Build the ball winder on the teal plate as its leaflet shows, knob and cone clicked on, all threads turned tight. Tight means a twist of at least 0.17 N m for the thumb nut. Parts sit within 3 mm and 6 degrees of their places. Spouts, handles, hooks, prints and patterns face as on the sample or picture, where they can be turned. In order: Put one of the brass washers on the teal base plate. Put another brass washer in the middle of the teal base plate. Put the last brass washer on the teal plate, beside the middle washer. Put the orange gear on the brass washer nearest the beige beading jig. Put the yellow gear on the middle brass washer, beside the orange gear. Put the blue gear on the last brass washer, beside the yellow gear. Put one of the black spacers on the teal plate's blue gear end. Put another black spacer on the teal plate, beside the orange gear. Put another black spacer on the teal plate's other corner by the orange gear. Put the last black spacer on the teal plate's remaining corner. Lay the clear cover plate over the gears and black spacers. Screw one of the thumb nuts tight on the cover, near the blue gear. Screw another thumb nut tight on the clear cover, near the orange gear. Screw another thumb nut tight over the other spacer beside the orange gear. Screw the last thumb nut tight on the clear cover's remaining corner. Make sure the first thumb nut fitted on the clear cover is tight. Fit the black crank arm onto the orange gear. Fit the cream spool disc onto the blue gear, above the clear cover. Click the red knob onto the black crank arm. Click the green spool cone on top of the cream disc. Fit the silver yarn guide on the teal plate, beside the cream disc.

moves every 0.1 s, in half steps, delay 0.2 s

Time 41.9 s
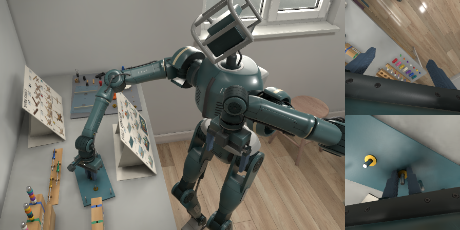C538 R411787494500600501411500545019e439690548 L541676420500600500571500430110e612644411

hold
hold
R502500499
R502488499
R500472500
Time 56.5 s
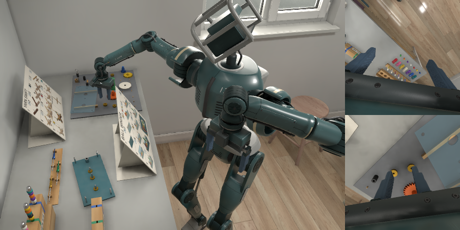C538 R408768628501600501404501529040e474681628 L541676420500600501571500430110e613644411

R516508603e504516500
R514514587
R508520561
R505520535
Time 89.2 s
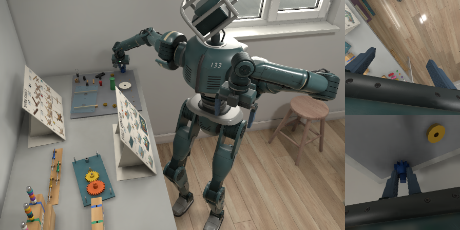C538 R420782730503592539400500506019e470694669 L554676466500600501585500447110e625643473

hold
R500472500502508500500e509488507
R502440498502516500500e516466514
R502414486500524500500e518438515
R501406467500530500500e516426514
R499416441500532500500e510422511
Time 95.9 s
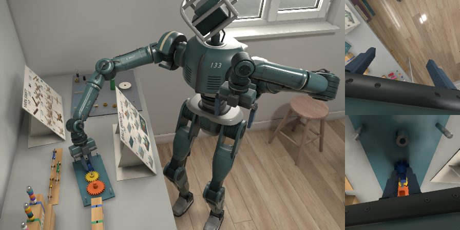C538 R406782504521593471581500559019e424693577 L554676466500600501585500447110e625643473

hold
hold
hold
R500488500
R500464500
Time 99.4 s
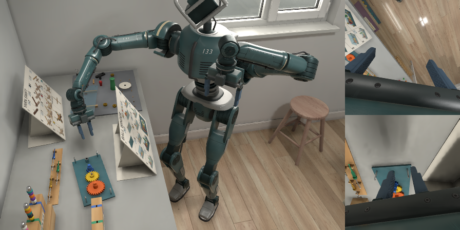C538 R397768544518594472583500555035e414683621 L547676495500600501585500447110e619643502

R475506613509512503500
R475504611509510505500
R473506611509510505500
R473506613507512503500
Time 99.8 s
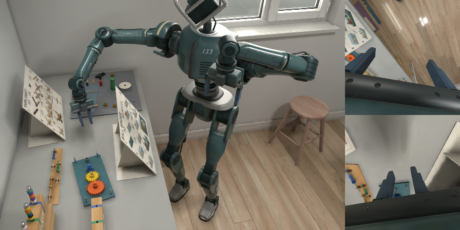C538 R392768567514596475588500548035e414681640 L547676496500600501585500447110e619644502

R473506613507512503500
R473506611509510503500
R473506611509510503500
R473506611509512503500
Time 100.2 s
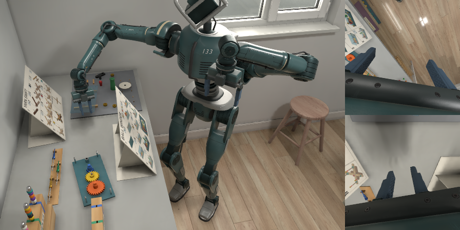C538 R387769591509597479591500541035e418680657 L547676496500600501585500447110e619644502

R475506613509512503500
R475504613509512503500
R473504613509510503500
R473506611509510503500
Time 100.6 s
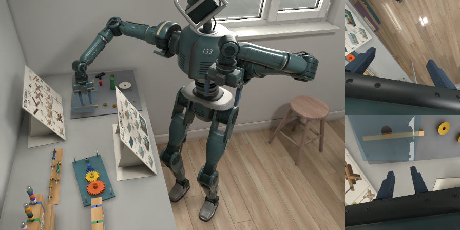C538 R382770615506599484594499533035e425680669 L547676496500600501585500447110e619643502

R473506611507512503500e529504532
R475504611507512503500e525506531
R475504613509510503500e520504523
R475506613508510501500e512500514
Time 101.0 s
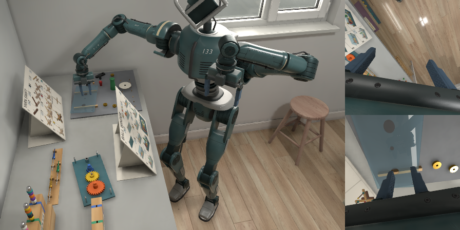C538 R376771639503599490597500526035e430679678 L547676495500600501585500447110e619644502

R473506613508512501500e507502507
R475508611509512503500e503504504
R476510605509510503500e495504495
R478518596508510501500e483500480
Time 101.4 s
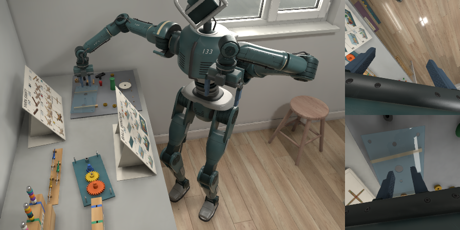C538 R372772663502600495598499518035e434680681 L547676495500600501585500447110e619644502

R482524569506508501500e475500471
R490526542e475502471
R495516519502502500500
hold
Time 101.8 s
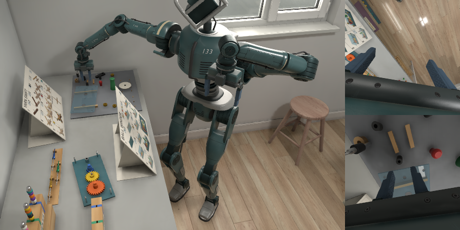C538 R367774682500600500599500511035e431680678 L547676496500600501585500447110e619644502

R500502500
hold
R500502500
R498512500
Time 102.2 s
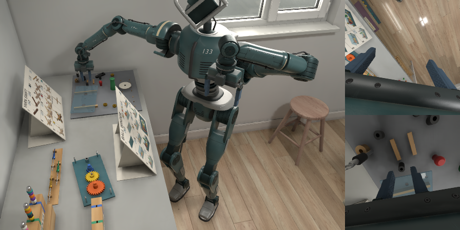C538 R367776685500600501599500510035e429681675 L547676495500600501585500447110e619643502

R498524500502500502500
R498530498
R498532500
R498528500
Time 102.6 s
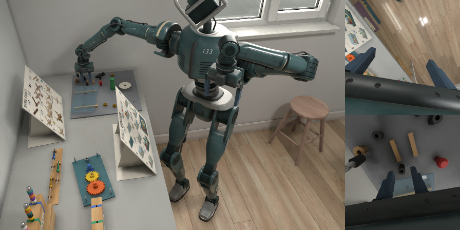C538 R366780685499600502599501510035e427681673 L547676495500600501585500447110e619643502

R500524500
R500514500
hold
hold
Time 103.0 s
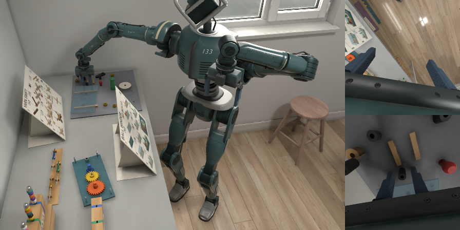C538 R366785685499600502599501511035e423683667 L547676495500600501585500447110e619643502

R500500500500500500465
hold
hold
hold
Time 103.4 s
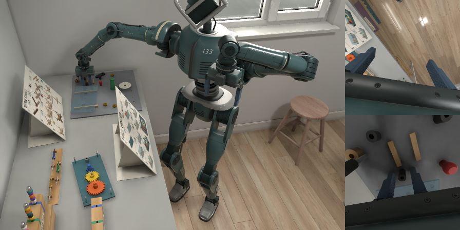C538 R366785685499600502599501510028e423684666 L547676496500600501585500447110e619643502

hold
hold
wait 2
R505474491498496498500
R509448480498492498500e536472563
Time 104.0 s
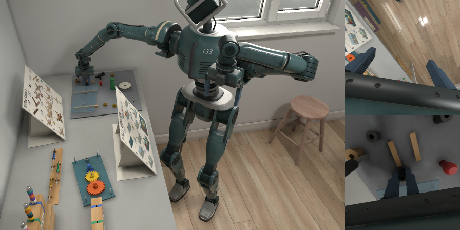C538 R366785685499600502599501510014e423684666 L547676496500600501585500447110e619643502

R518436457500486498500e547464570 Le500500500
R522438432500482500500
R526446405502478502500
R524460393500478502500
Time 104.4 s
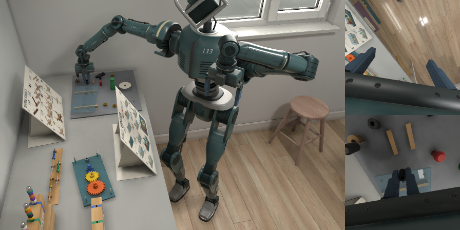C538 R369777679501600501599499516014e429680675 L547676496500600501585500447110e619643502

R530486392500480500500
R530496392500480500500
R532498390500480500500
R532496390500480498500
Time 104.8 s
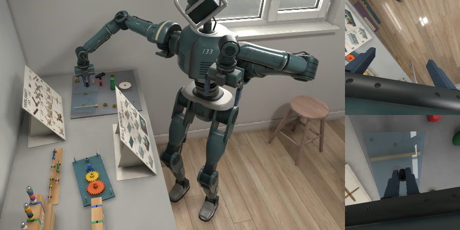C538 R374770657500600502595500531014e433676680 L547676496500600501585500447110e619643502

R532494392500480500500
R532496394500480500500
R532496392500480500500
R530496392500482500500
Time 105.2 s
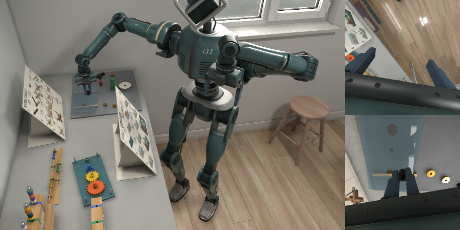C538 R380769634500600502590500544014e429677676 L547676495500600501585500447110e619643502

R530496392498482500500
R530496392498480500500
R530494392500480500500
R532494392500480500500
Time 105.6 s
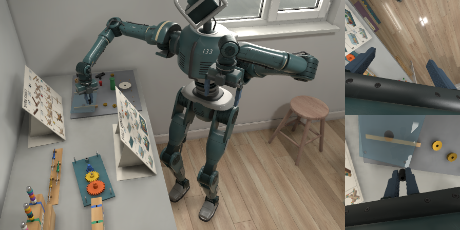C538 R386769612500600501583500556014e424680668 L547676495500600501585500447110e619643502

R530494392500480500500e473514427
R530494392500480500500e473508419
R530496394500480500500
R532496392500482500500
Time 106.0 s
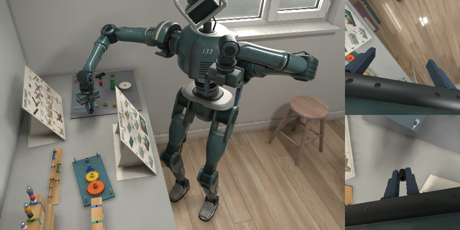C538 R393768589500600501574499568014e418684654 L547676496500600501585500447110e619643502

R532496392500482500500
R530494392498480500500
R530494392498480500500
R530496394500480500500
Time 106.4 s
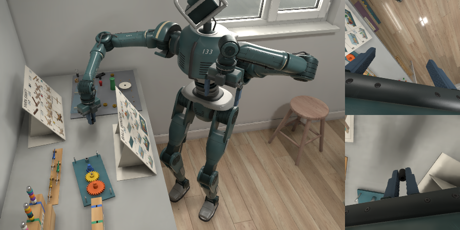C538 R399767566500600502563499577014e414686636 L547676496500600501585500447110e619644502

R532498392500480502500
R530502394500482502500
R529510400498482500500
R525522413498484500500
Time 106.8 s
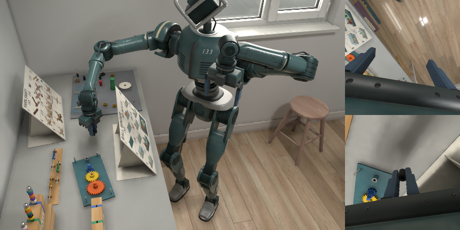C538 R405767543499600502552499586014e415689615 L547676496500600501585500447110e619644502

R517534441500488500500
R510536470500492500500
R502524490
R498508498498498502500
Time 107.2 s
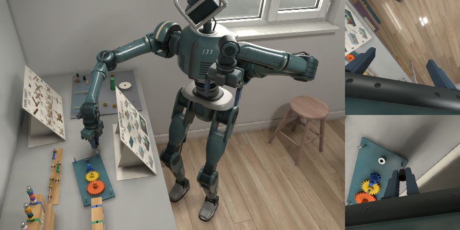C538 R409772528499600502543499590014e421693598 L547676495500600501585500447110e619644502

hold
R500500502500500500500
hold
R500506502
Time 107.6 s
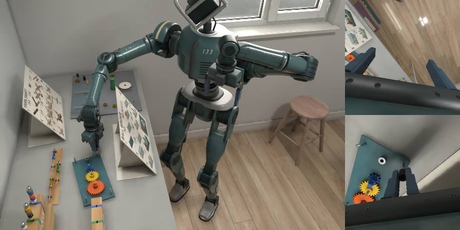C538 R409774527499600501541500591014e422695596 L547676496500600501585500447110e619644502

R503510504
R502512502
R500510500
R500510500
R500510500
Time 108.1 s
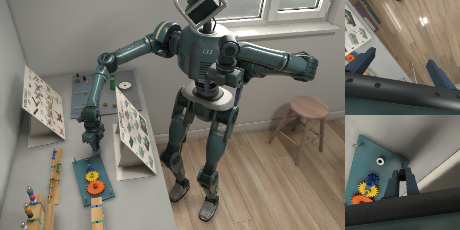C538 R410776528499600501541500591014e423695596 L547676496500600501585500447110e619644502

R500510500
R500510500
R500512500
R500512500
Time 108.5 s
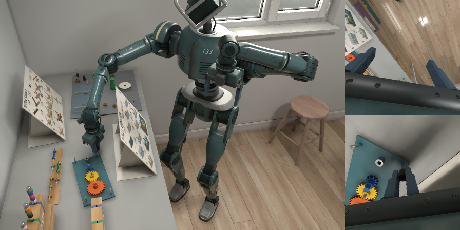C538 R410778528499600501541499591014e423697596 L547676496500600501585500447110e619644502

R500512500
R500510500
R500510500
R500510500
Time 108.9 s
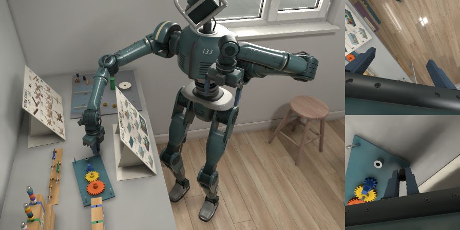C538 R410780528499600501541500591014e424698595 L547676495500600501585500447110e619644502

R500510500
R500510500
R500512500
R500512500
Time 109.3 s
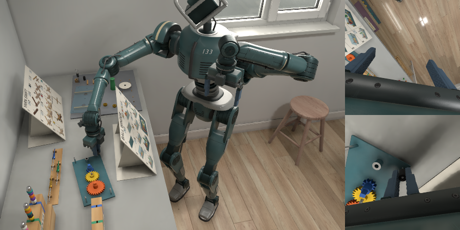C538 R410782528499600501541499591014e424699595 L547676495500600501585500447110e619644502

R500510500
R500510500
R500510500
R500510500
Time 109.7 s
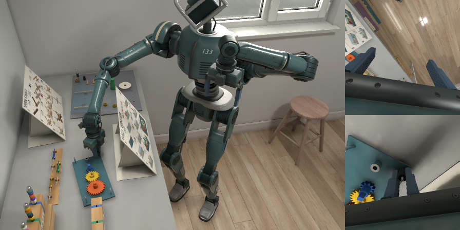C538 R410785528499600501541499591014e425700594 L547676495500600501585500447110e619644502

R500506500
hold
hold
R500502500500500500510
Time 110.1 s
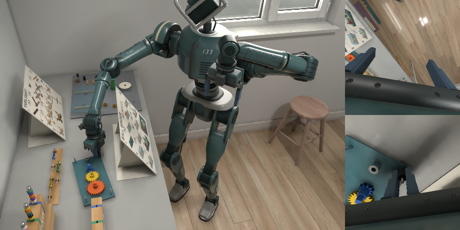C538 R410786528499600501541500591014e426701594 L547676496500600501585500447110e619644502

R500502500500500500509
hold
R500500500
R500492500
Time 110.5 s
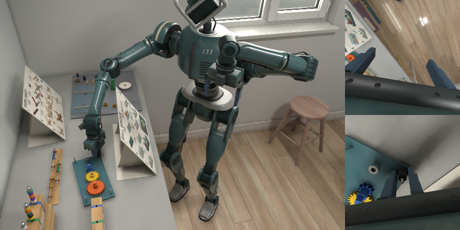C538 R410787528499600501541500591023e426701594 L547676495500600501585500447110e619644502

R500478500
R500464500
R500454500
R498444514500502498511
R492432542502506498500
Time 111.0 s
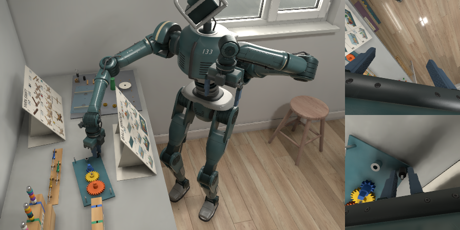C538 R410783528499600501541500591023e424699595 L547676495500600501585500447110e619644502

R487440571502508500500e462454579
R484462592500508500500
R484484604500510500500
R484498608500510498500
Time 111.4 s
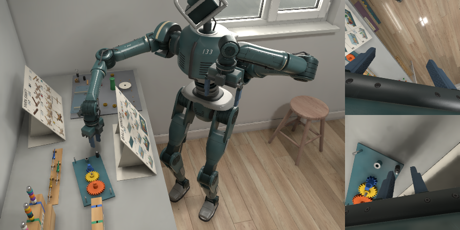C538 R409770535499600501544499590034e418692605 L547676495500600501585500447110e619644502

R483502610502508498500
R483504610502508500500
R482504608500508500500
R482506608500510500500
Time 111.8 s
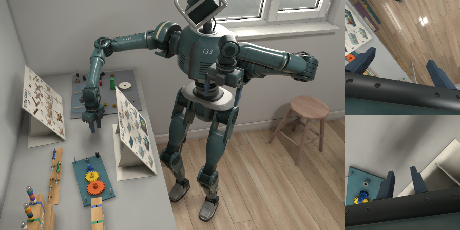C538 R405768557500600501550499587034e414688626 L547676496500600501585500447110e619644502

R482504608502510500500
R482504608502508498500
R482504608500508498500
R482504608500510500500
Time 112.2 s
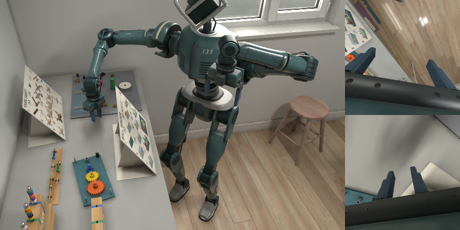C538 R402769580499600501556499583034e416685647 L547676496500600501585500447110e619644502

R482502608500510500500
R482504608500508500500
R482504608500508500500
R484504608502508500500
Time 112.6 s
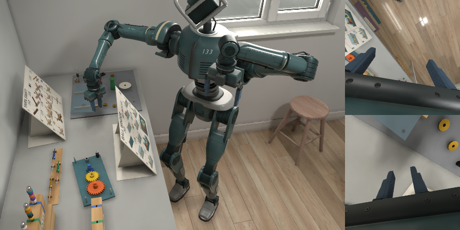C538 R399769603500600501561499579034e422681665 L547676496500600501585500447110e619644502

R482504608502510500500
R482504608500510500500
R482504608500508500500e542482546
R482504610500508500500e543488544
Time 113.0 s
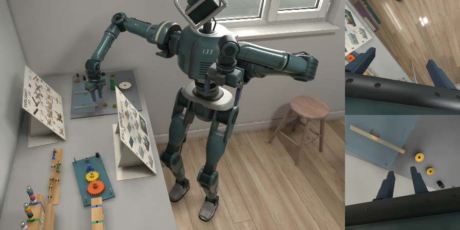C538 R395770626500600502566499575034e431676678 L547676496500600501585500447110e619644502

R482504608500508500500
R482504608500510500500
R482502608502510500500
R482502608502510500500
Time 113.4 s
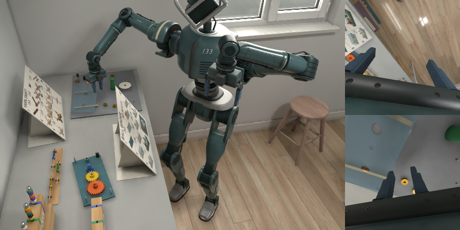C538 R392770649500600501570500571034e439673687 L547676496500600501585500447110e619643502

R482504608500508500500
R482504608500508500500e521504515
R482504608500508500500e514514512
R482504608500508500500e509518509
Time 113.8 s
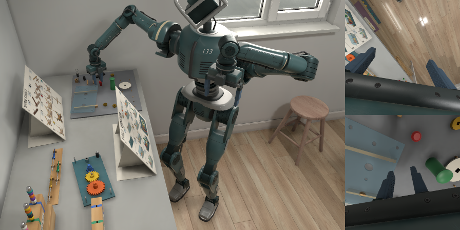C538 R389770672500600501575499566034e445671691 L547676495500600501585500447110e619643502

R482508606500510500500e502518502
R485512597500508500500e493524497
R486518577502506500500e487526494
R490522552502504500500e486526490 Le502500500
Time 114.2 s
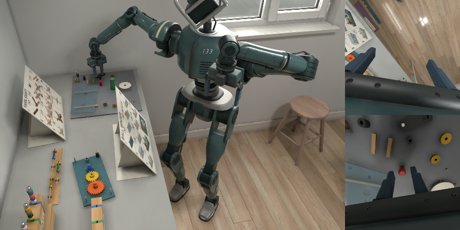C538 R385771694500600501579499561034e447674693 L547676496500600501585500447110e619643502

R494520527
R498512512
hold
hold
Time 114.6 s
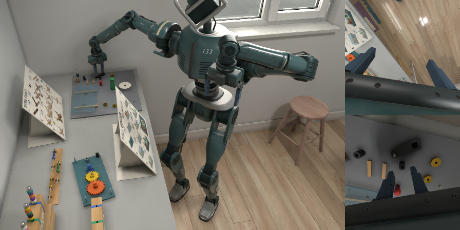C538 R384775706501600501581499559034e444680691 L547676496500600501585500447110e619644502

hold
R500512498
R500526498
R498534498
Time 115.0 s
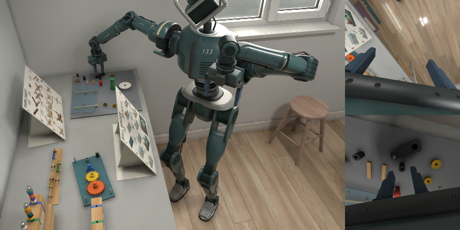C538 R384776707500600502581499559034e444680691 L547676496500600501585500447110e619644502

R498532498e493524491
R498524500500500502500e507534503
R498518502e522544511
R500512502e517534507
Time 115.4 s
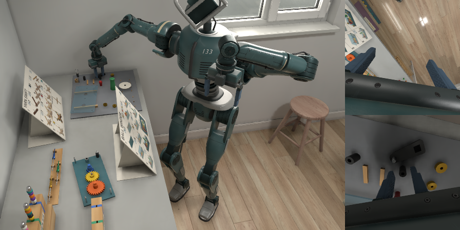C538 R383783706501600502581499559034e441684688 L547676495500600501585500447110e619644502

hold
hold
R500500500500502500466
hold
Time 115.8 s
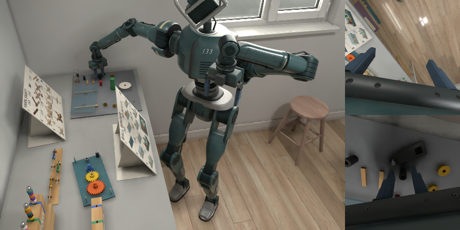C538 R384785706500600502581499559034e444690690 L547676496500600501585500447110e619643502

R500500500500500500500
hold
hold
hold
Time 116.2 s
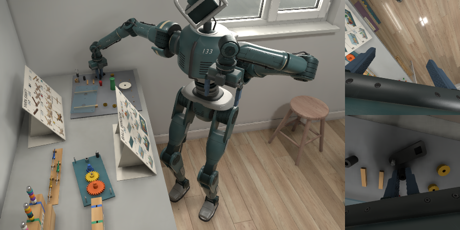C538 R384785706500600502581499558014e444690690 L547676496500600501585500447110e619643502

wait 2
R500478498
R499458494
R500442486
R499438478
R498446472
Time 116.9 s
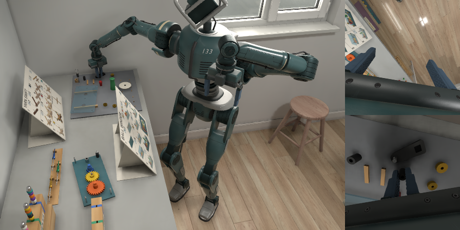C538 R383781706500600502581499558014e445687691 L547676496500600501585500447110e619643502

R498460474
R500480484
hold
hold
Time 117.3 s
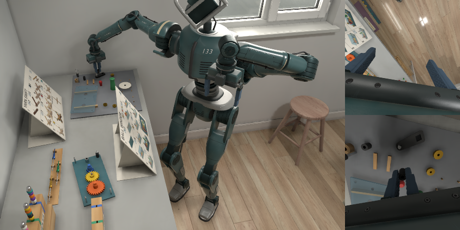C538 R383769701500600502581499558014e448680694 L547676495500600501585500447110e619643502

hold
B501501500
B502503500
B506506500
B510511500
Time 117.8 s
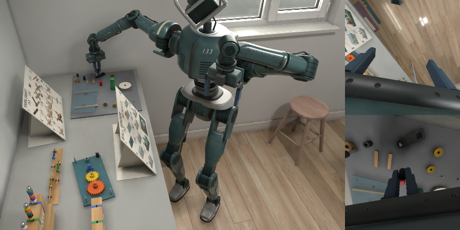C538 R383769700500600501581499558014e448679694 L547676495500600501585500447110e619643502

R500498498 B515516500
B519521500
B522524500
B525528500
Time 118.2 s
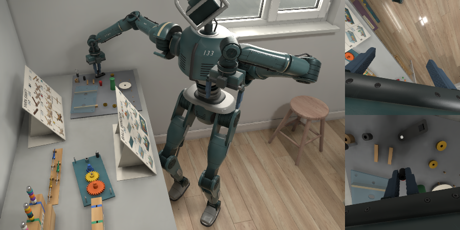C538 R384769695500600501581499558014e450679688 L548676490500600500585500447110e620643497

B528531499
B531534499
B533536500
B535538500
